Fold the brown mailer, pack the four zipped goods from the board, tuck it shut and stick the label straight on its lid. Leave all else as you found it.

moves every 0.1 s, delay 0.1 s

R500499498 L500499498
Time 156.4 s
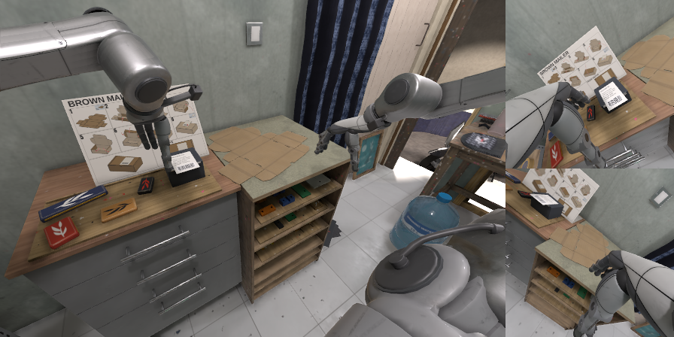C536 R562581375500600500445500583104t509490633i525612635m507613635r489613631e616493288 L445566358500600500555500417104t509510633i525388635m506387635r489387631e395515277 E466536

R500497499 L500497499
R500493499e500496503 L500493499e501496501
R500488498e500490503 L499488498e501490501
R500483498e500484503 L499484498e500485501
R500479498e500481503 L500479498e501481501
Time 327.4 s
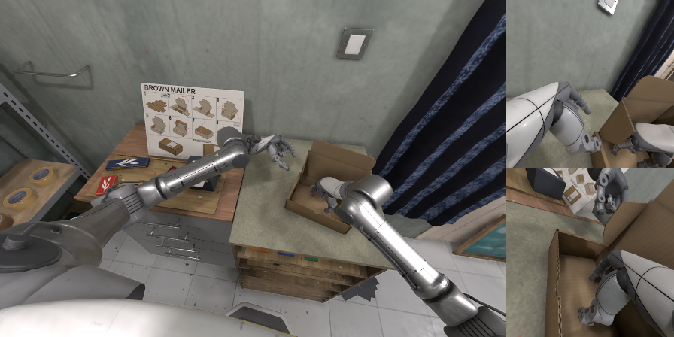C550 R562662346500600501456499590038t513514633i516589635m507547580r489543571e612626246 L533634373572560465456501410031t513482634i516417635m507453580r489456571e416616316 E515550

hold
Rt500498500
Ri503499501
hold
Rt500498501 L500500499
Ri503500501
hold
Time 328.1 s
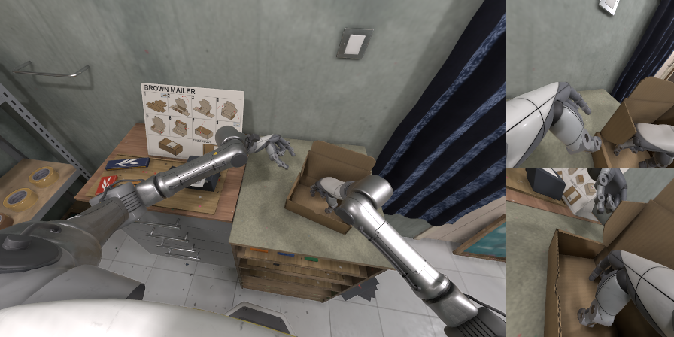C550 R562662346499600501456499590039t512513633i517589636m507547580r489543571e612626246 L533634373572560465455501411030t513482634i516417635m507453580r489456571e414615316 E515550

hold
Li500499500
Ri502501500 Lt499506501i501492502m499499510r500501504
Rt499497500 Lt497516501i504482502m498487534r499502523
Lt496524500i505479501m499465550r498476552
Ri502501501 Lt497522498i504481498m499444542r498447556
Rt499496500 Li505488497m501448522r500433536
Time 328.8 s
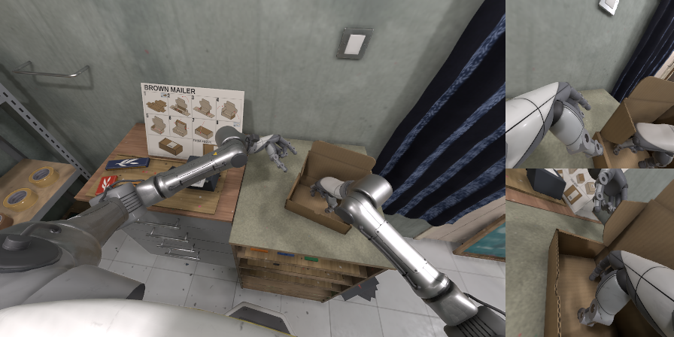C550 R562662346500600500456500590039t513513633i517590635m507547580r489543571e612626246 L533634373572560465455501411070t510501635i520397637m505433624r488450610e414616316 E515550

Lt499506498r501456510
Ri502502501 Lm501485500r501479499
Lr501490498
R499511495t499496500 L499500497502502503500t501495501i501498500m501504500r500500499
R499503495i502503501 L496500491506506507500t501491501i501502499m500510500r500506499
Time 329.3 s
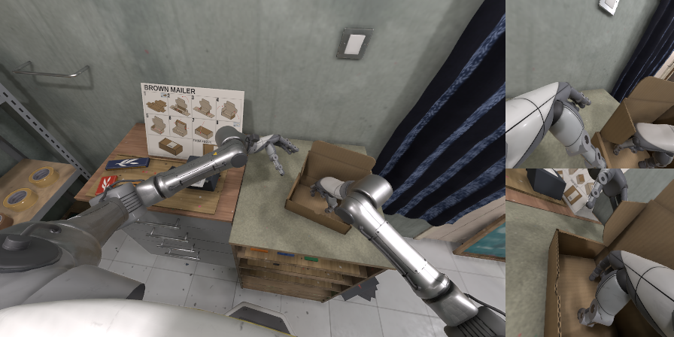C550 R562662346500600501456499590039t512513633i516590635m507547580r489543571e612626246 L533634373572560465455501411104t509510633i524392636m506388635r488391632e414616316 E515550

R500492493497501499500 L493500487509510510500t502488501i500505499m500512500r500511500
R500477491497504499500t500500501 L490500485510512511500t502489500i500509499m500511500r500511500
R501465488498508499500i499499500 L490499484511512512500t502489500i500509500m500510500r500511500
R502461486499510499500i498498499 L491499483511512512500t502490500i500510500m500511500r500511500
R503463481499510499500t500501500 L492499483511512511500t501495500i500511500m500505500r500505500
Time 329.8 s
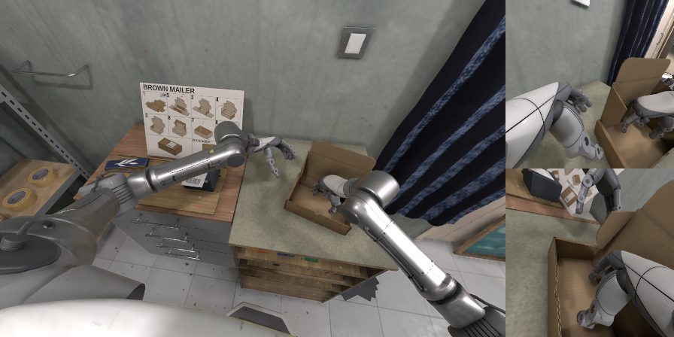C550 R562652341500600498463502593044t512510634i518592636m507547580r489543571e613625245 L528635365551579466439505421073t511493634i525402635m506405635r489405631e409607320 E515550

R503466473498510500500 L492500484510512511500t501496500i500504500m500505500r500505500
R505473464497509499500 L492501484510512512500t501497500i500504500
R512480457495507498500 L491501484510512512500t500496500
R524487457493503498500e517493477 L492500483511512512500t501485499i500510499m500505499
R538494463491499498500 L492500484511512512500t500499500i500501500m500501500
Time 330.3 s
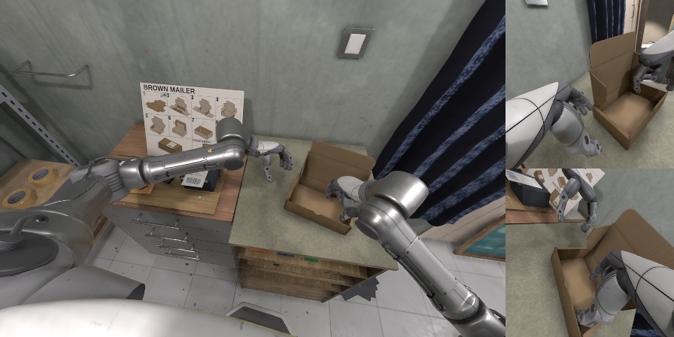C550 R565638326501600494478506597042t512511634i516591635m507547580r489543571e616624239 L523636358529592473424505436060t512487634i525410636m506412635r489411631e406601324 E515550

R547498470491497498500 L492501486510512511500i500499500
R550500474491497498500 L491501487510512511500i500497500m500498500
R550501478491497498500 L490501488510512512500i500499500
R551502485491497497500 L488500489510512512500m500499500
R552504496491497497500 L481499492509507510500
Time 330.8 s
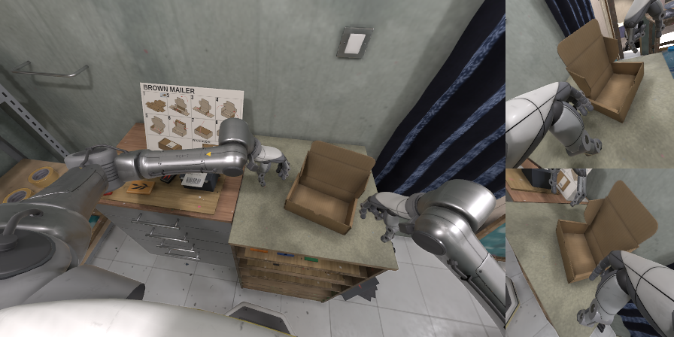C550 R589637310505598479474521594042t512511634i516591635m507547580r489543571e631613224 L517637352504599489411498454057t513486634i525412635m506413635r489412631e405594329 E515550

R552506509491498497500e514481507 L466499495505498506500
R541505514493500498500e508488513 L452499500502490502500
R519502508 L446497507501487500500
L444495512501486500500
L445495513500486500500
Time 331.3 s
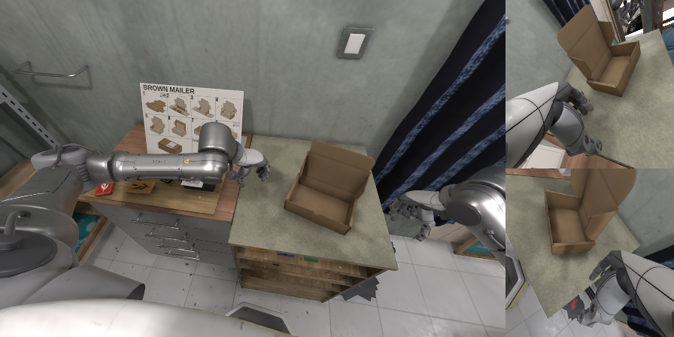C550 R611639312508594467473534590042t512511634i516591635m507547580r489543571e638604224 L494636353495600498415494447058t513486634i525412635m506412635r489412631e387587319 E515550

R499499499 L446495513500486500500
L446496515501486500500
L446496515501486500500e467474474
L446497514501486500500e471473475
L445497513501486500500
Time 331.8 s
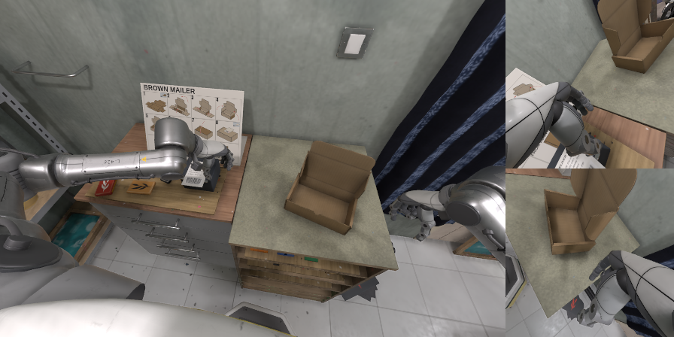C550 R611639312509594467473534590042t512511634i516591635m507547580r489543571e638604224 L466633361496600497432496427058t513486634i525412635m506412635r489412631e368574305 E515550

L445498513501486500500
L446498514501486500500
L447499514501486500500
L446500514500486500500
L445501514501485500500
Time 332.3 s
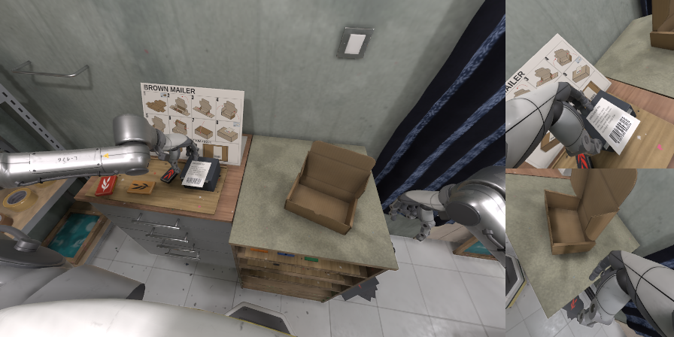C550 R612639312509594467473534590042t512511634i516591635m507547580r489543571e638604224 L440633368498600498451497413058t513486634i525412635m506412635r489412631e359563295 E515550

L446502513501485500500
L446502513501486500500
L446502514501486500500
L446502513501486500500
L447502513501486500500e497490494
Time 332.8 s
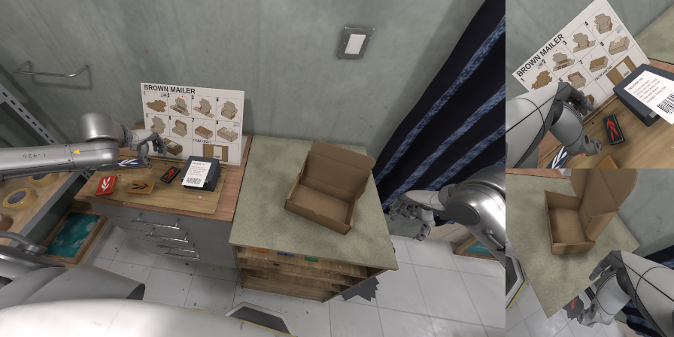C550 R612639312509594467473534590042t512511634i516591635m507547580r489543571e638604225 L408634377500600498478498402058t513486634i525412635m506412635r489412631e354551285 E515550

L447502513501486500500e498492496
L447503514501486501500e498498498
L447503515501485501500e500502501
L450507518501486500500e501513505
L456514524501491500500e504525509
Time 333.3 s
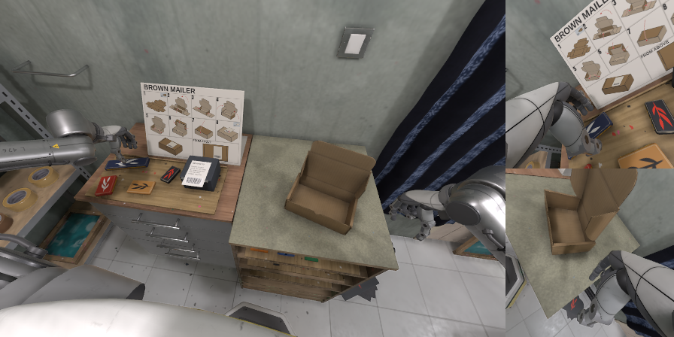C550 R612639312509594467473534590042t512511634i516591635m507547580r489543571e638604225 L382636385500600499502499400058t513486634i525412635m506412635r489412631e353549284 E515550

L469516522501495501500e506525514
L486508512e504516508
L498502502e502507504
Le501503502
hold
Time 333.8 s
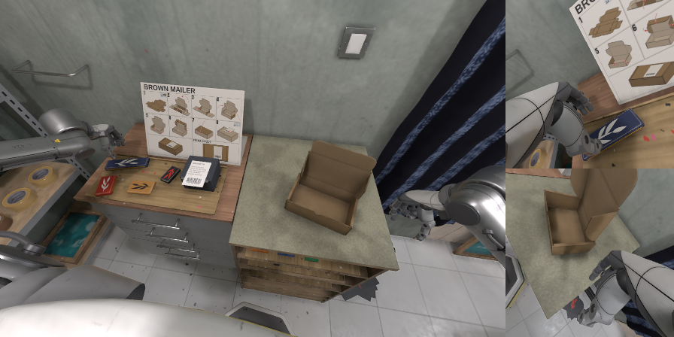C550 R612639312509594467473534590042t512511634i516591635m507547580r489543571e638604224 L368641393500600500511500401058t513486634i525412635m506412635r489412631e355556287 E515550

hold
hold
hold
L501498498
R501499498 L501497498
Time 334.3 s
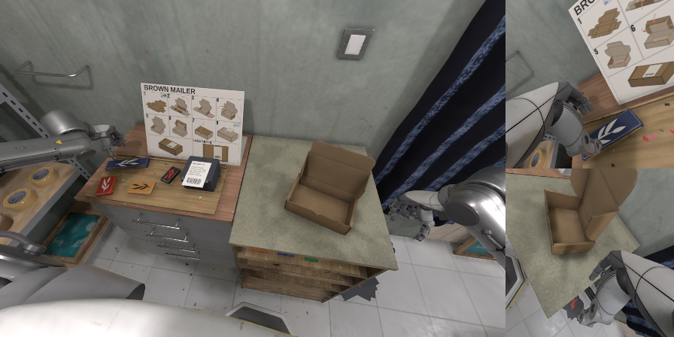C550 R612640312509594467473534590042t512511634i516591635m507547580r489543571e638604224 L368642393500600500511500401058t513486634i525412635m506412635r489412631e355556287 E515550

hold
hold
hold
L501512499
L500525499
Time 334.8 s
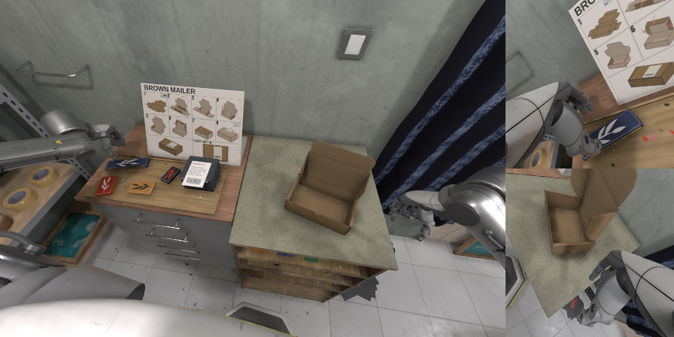C550 R612640312509594467473534590042t512511634i516591635m507547580r489543571e638604224 L368642393500600500511500401058t513486634i525412635m506412635r489412631e355556287 E515550

L500530499
L500528499
L500524499
L501520498t500498500i500502500m500502500r500502500
L501515498i500501500m500501500r500503500
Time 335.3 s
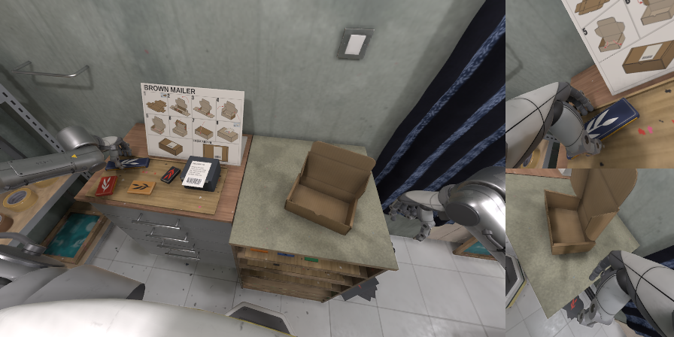C550 R612639312509594467473534590042t512511634i516591635m507547580r489543571e638604224 L368657393500600500511500401058t513486634i525412635m506412635r489412631e357568288 E515550

L500511498t500493500i500504500m500502500
L501505499t500498500i500502500m500502500
Lt500496500i500502500
Lt500492499i500504500m500503500r500505500
Lt501488498i500506499m500504499r500506500
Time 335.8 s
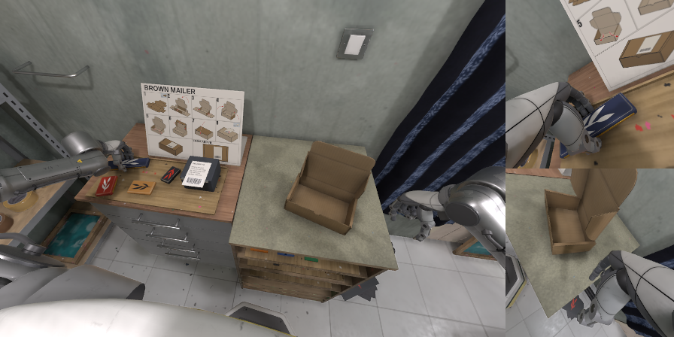C550 R612640312509594467473534590042t512511634i516591635m507547580r489543571e638604225 L368661394500600500511500401052t513483634i525415635m506415635r489414631e358573289 E515550

Lt501488498i500506499
Lt500491499i500506500m500504500r500505500
Lt500493499i500506500m500503500
Lt500493499m500503500r500504500
Lt500493499i499507499m500504500r500504500
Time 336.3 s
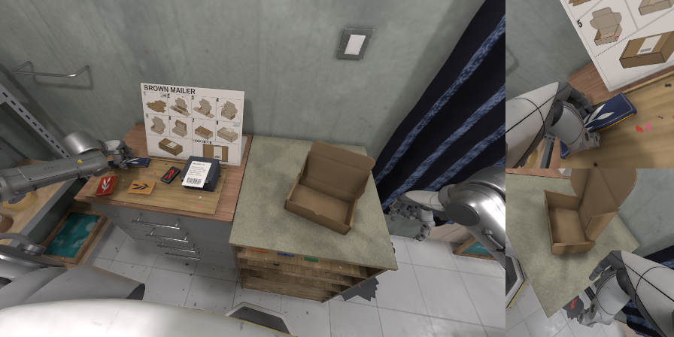C550 R612640312509594467473534590042t512511634i516591635m507547580r489543571e638604224 L368661394500600501511501401038t515474633i525420635m506419635r489421632e358573288 E515550

Lt500493499r500504500
Lt500493499i499507499m500504500
L500492498t500493499i500506499r500504500
L500483498t500492499m500503499
L501473498t500493499i500505500m500503500r500504500
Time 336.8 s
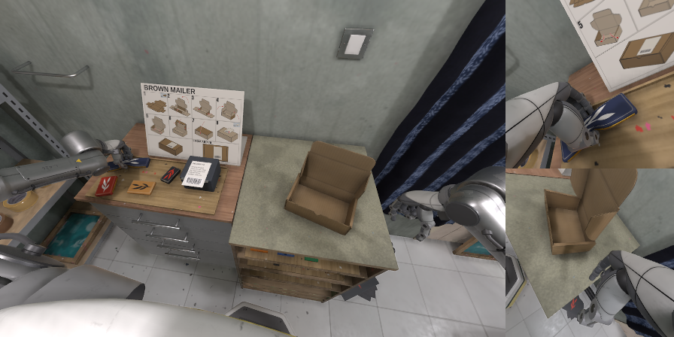C550 R612640312509594467473534590042t512511634i516591635m507547580r489543571e638604224 L368659393500600501511501401030t515471633i524425635m506424635r489425632e358572288 E515550

L502467495t500493499
L506458491t500493499i500505500m500503500r500504499
L512451487t500493499i500505499m500504500r500504499
L526456484499504500500t500493498i500506498m500504499r500504499
L540468482499510500500t500493498m500504499r500504500
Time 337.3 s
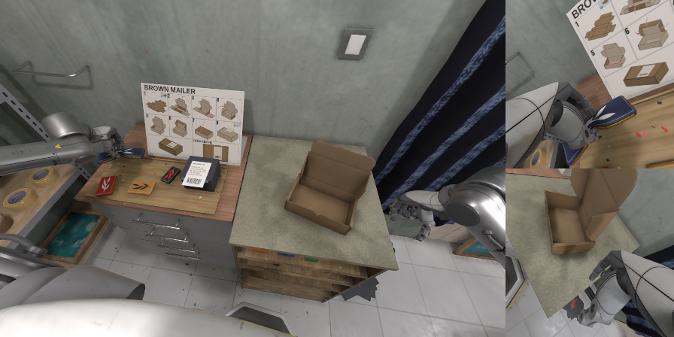C550 R612639312509594467473534590042t512511634i516591635m507547580r489543571e638604224 L372639390500600501511501401023t516467633i525428635m506427635r489428632e354556285 E515550

L549481482499513500500t500493498r500504500
L554490482499514500500t500493499
L556494483499514500500t500493499
L555495483498514499500t500493499i499504500
L555494483498515499500t500493498m500502500
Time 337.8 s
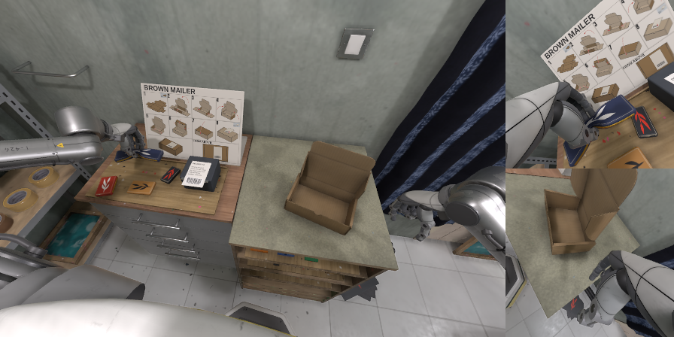C550 R612640312509594467473534590042t512511634i516591635m507547580r489543571e638604224 L398631381498600500487499401020t516466633i525430634m506429634r489431632e353548284 E515550

L555494483499515500500t500492498i500505500m500503500r500502499
L555494483499514500500t500493498r500503499e506514515
L555495483499514500500t500496499i500504499e507517516
L555496484499514500500t500497500i500502500r500503500e509520519
L555497483499514500500t500498500m500501500
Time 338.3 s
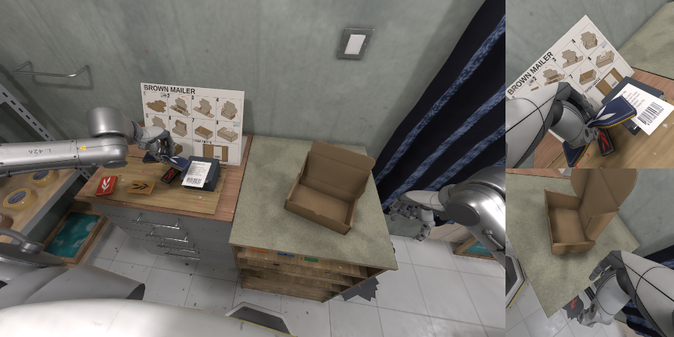C550 R612639312509594467473534590042t512511634i516591635m507547580r489543571e638604224 L427629372497600498461497408019t516466634i525431635m506430635r489433631e356554289 E515550

L555498484499514500500t500498500i500501500
L555499483499514499500m500501500r500503500
L555501483499514499500
L554502483499514500500t500497499
L554504484499514500500r500502499
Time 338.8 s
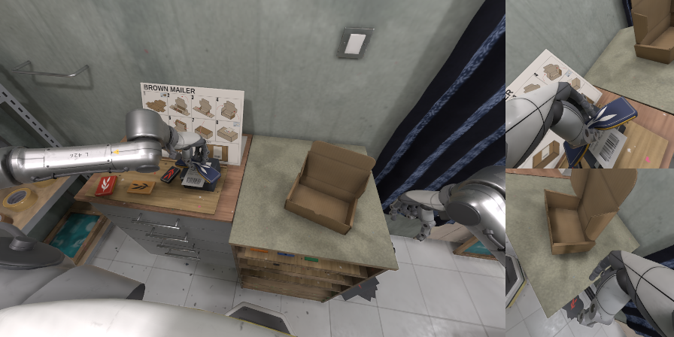C550 R612639312509594467473534590042t512511634i516591635m507547580r489543571e638604224 L457629363496600497439496421022t515469635i525430636m506430635r489434632e363568301 E515550

L554505484500514500500
L554506484500514500500
L554507483499514500500
L554508483499514500500
L553507483499514500500t500497500
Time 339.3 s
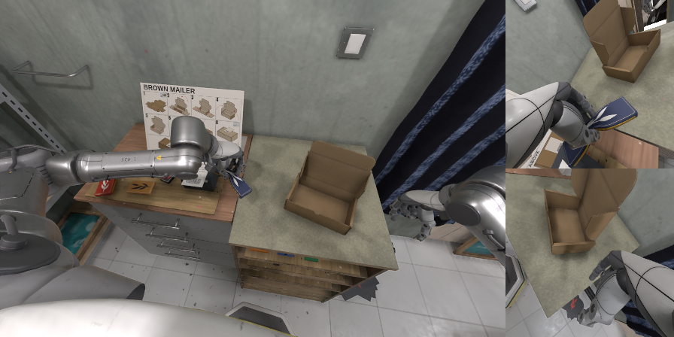C550 R611639312509594467473534590042t512511634i516591635m507547580r489543571e638604224 L488633354494600497419494441023t515470634i525430636m506431635r489435632e385586319 E515550

L553507483499514500500e543516525
L553507483499513499500e545514523
L553506482500509499500
L552504480500503499500
L551502478501495499500
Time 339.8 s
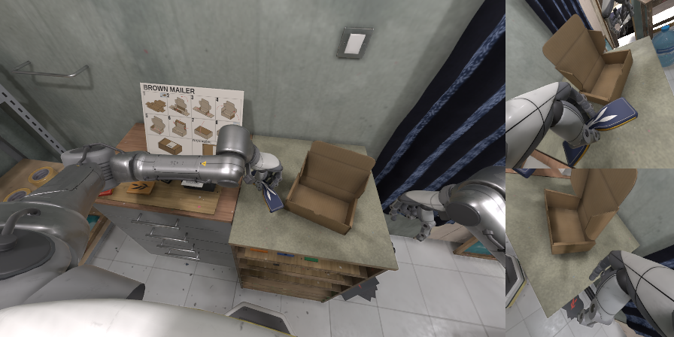C550 R611639312509594467473534590042t512511634i516591635m507547580r489543571e638604224 L514637346493600497410493457024t515471635i525430636m506431635r489435632e404593328 E515550

L550500475501489498500
L550499475501486498500
L550499475501485498500
L546500482502484498500
L542501490502483498500e553513492
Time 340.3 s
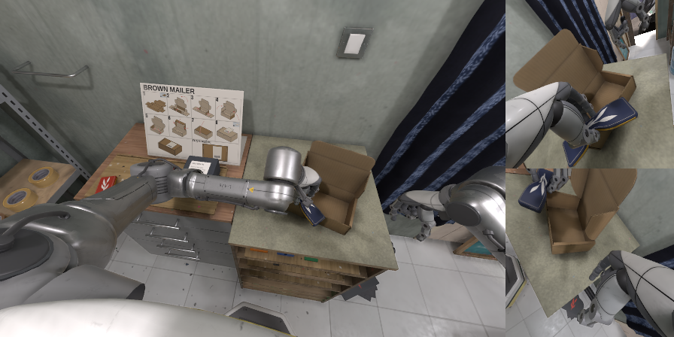C550 R611639312509594467473534590042t512511634i516591635m507547580r489543571e638604224 L542637333496600497421495439024t515471635i525430636m506431635r489435632e434607329 E515550

L532502501502482498500
L522503511502481498500
L516503518502481499500
L514503520502481499500
L509502514502487499500
